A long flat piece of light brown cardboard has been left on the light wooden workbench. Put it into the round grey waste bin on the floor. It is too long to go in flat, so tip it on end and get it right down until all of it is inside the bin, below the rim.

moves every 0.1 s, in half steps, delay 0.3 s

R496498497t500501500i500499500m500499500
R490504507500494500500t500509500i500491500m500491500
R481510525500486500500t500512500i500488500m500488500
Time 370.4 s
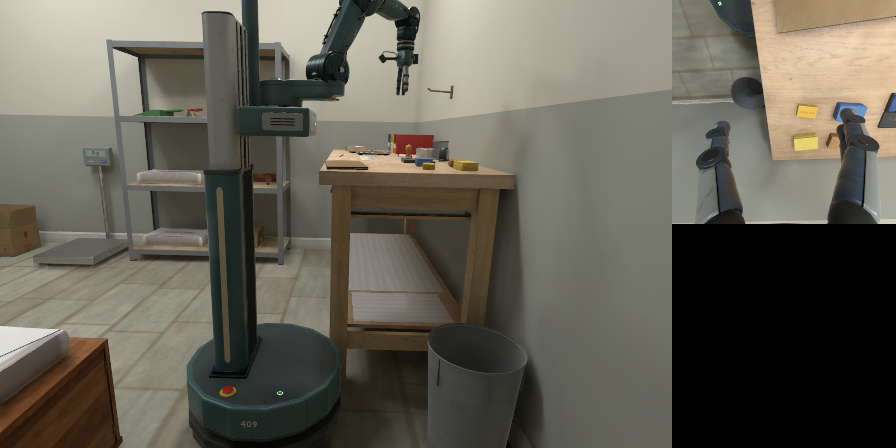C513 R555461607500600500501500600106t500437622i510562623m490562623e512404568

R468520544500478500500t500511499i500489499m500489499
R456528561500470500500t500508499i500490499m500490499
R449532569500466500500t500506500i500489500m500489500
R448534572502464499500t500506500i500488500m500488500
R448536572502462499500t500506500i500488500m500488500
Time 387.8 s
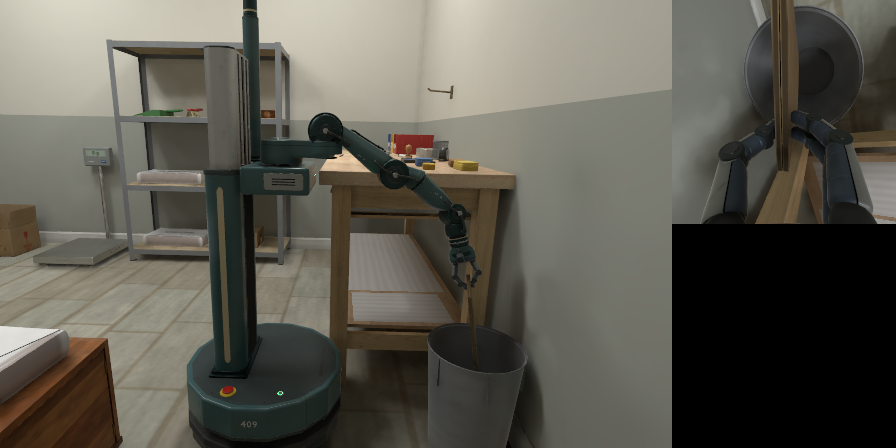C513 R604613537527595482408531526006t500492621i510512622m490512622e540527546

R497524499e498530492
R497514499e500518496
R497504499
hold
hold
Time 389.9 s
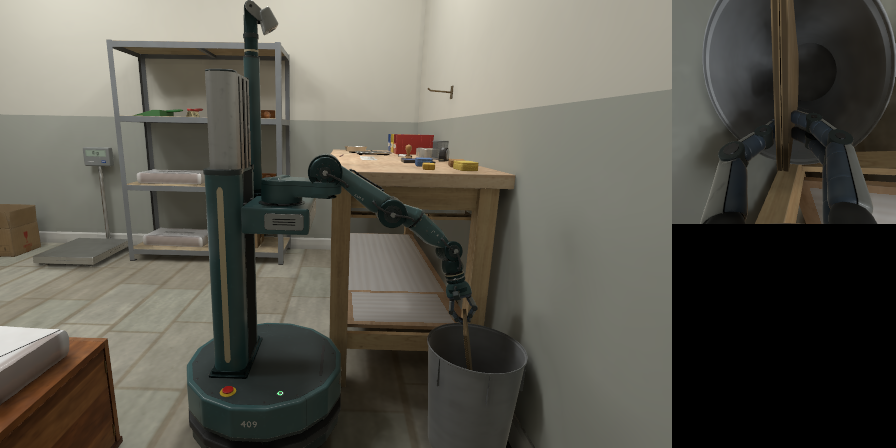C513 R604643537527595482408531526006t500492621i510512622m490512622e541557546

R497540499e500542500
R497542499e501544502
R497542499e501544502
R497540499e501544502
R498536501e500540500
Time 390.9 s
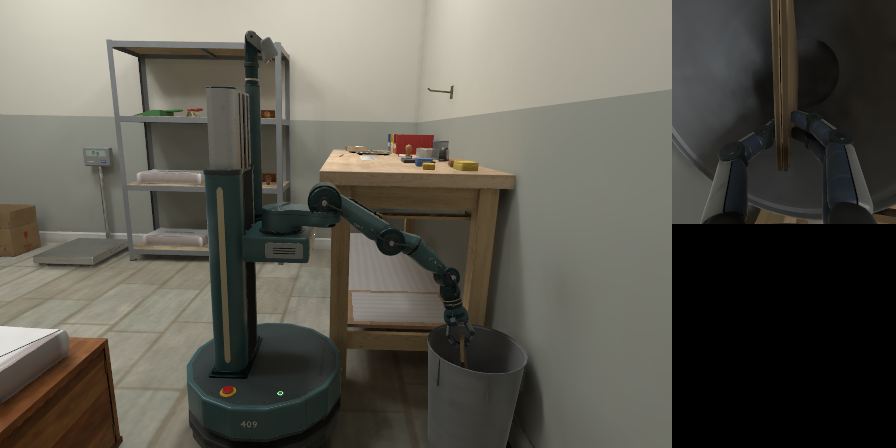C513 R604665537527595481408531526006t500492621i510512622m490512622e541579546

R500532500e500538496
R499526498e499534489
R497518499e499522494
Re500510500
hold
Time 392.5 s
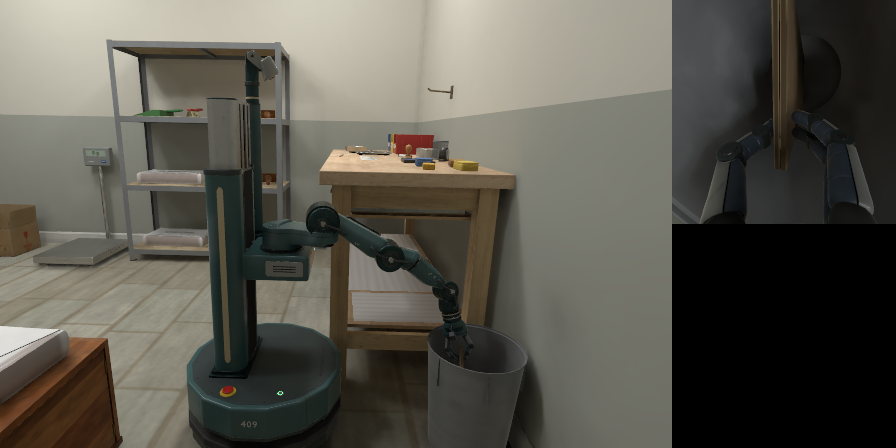C513 R604675537527595481408531526011t500489622i510514622m490514622e540592544

R497402499m500513501e489442481
R498400501t500491500e484442486
R500404500e486444489
R499412498e494450492
R497436499e493466495
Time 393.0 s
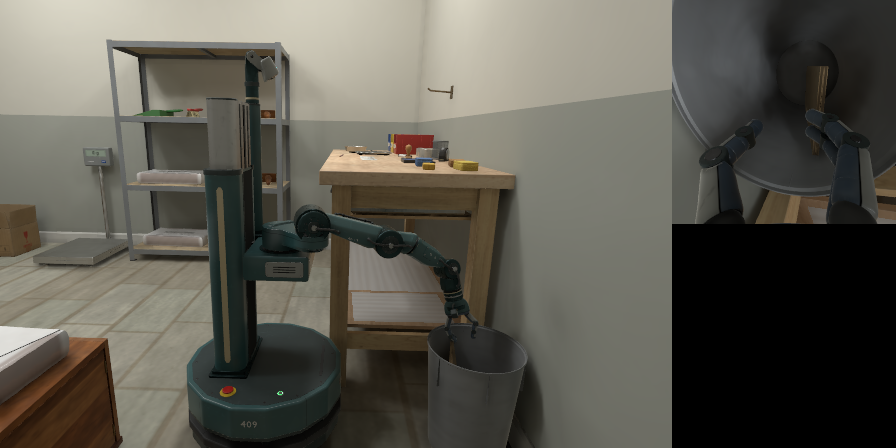C513 R604654537527595481409531526045t500470622i510529623m490530623e537579539

R498454501
R500474500
hold
hold
hold
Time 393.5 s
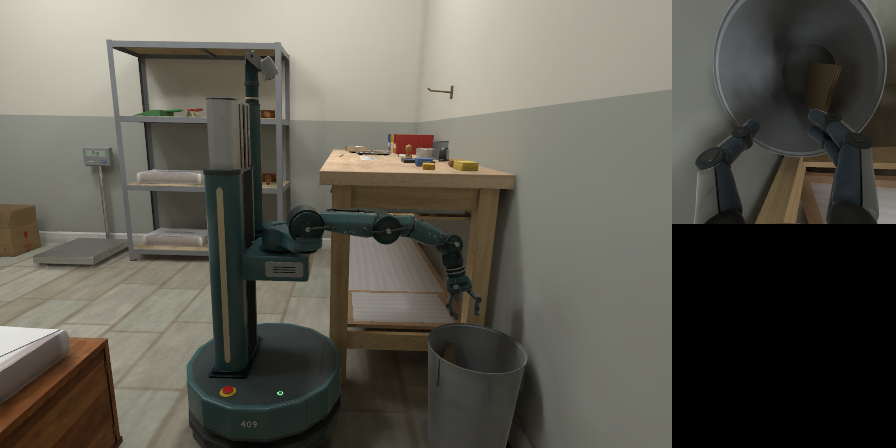C513 R604636537527595482409531526049t500468622i510531623m490531623e534567536

hold
R500500500
hold
R500500500
hold
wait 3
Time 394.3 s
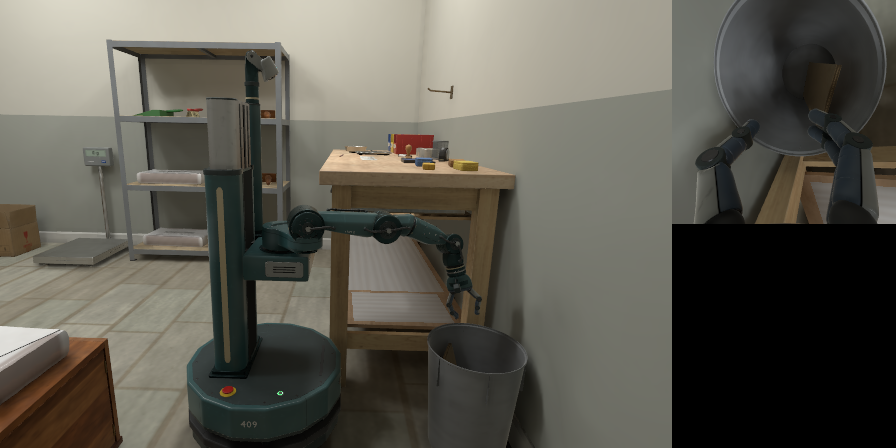C513 R604636537527595482408531526049t500468622i510531623m490531623e535567537

hold
hold
hold
hold
hold
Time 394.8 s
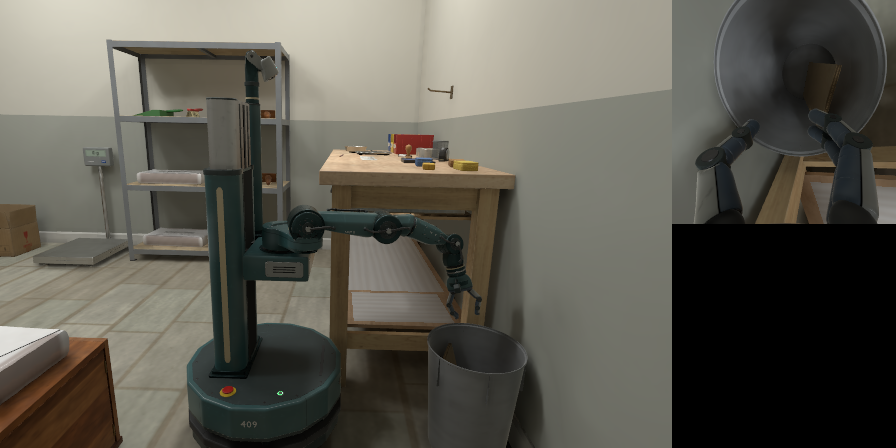C513 R604636537527595481408531526049t500468622i510531623m490531623e535567537

done
